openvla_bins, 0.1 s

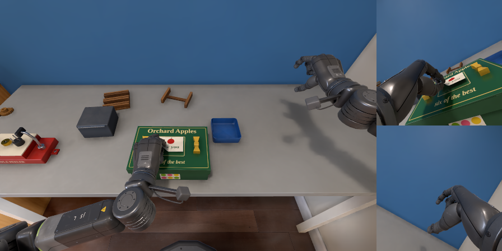R 359 -172 567, -8 -17 98, -6 -98 -18, 46, tips 15 -7 124, 21 68 125, 5 41 64, -10 38 59, -22 37 54. L -87 69 562, 9 -2 100, 7 100 1, 0, tips 15 -41 124, 24 -52 126, 6 -53 124, -10 -43 56, -22 -42 51. Base. Head 0 46. Camera 572, 0 -66 -75

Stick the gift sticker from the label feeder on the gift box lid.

128 128 128 128 128 128 122 128 128 128 128 128 128 128 128 128 128 128 128 128 128 128 128 128 129 128 128 128 0 128 128 128 128 128 128 128 128 128 128 128 128 128 128 128 128 128 128 128 128
